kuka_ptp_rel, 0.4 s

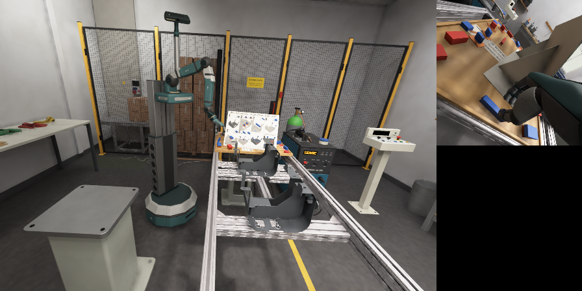R joints -16 59 122 -39 -11, 491 135 74, 5 -11 -99, 90 43 0, 22, tips 15 29 124, 21 66 125, 4 67 125. Torso joints 937. Base. Camera 1337 -1139 517, -52 78 -34, 82 57 5

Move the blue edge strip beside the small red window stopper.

PTP_REL {A1 -0.05, A2 5.12, A3 -3.19, A4 -1.96, A5 1.30}
GRIP(24.7)
SET_thumb({thumb_x 0.1, thumb_y -3.2, thumb_z 0.1})
SET_index({index_x 0.0, index_y 0.3, index_z 0.5})
SET_middle({middle_x 0.0, middle_y 1.3, middle_z 0.0})
